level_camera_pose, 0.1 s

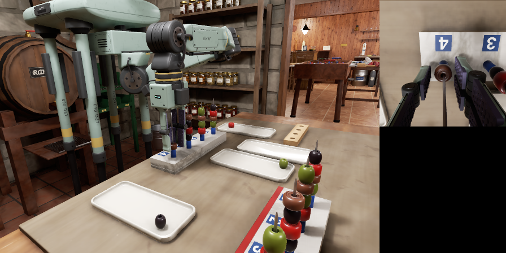R -50 208 560, 0 100 0, 57 0 82, 32. Base. Camera 291, -1 29 96, 100 3 0
R487552390500600500557500582032 B500500500

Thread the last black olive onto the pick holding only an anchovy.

R487549390
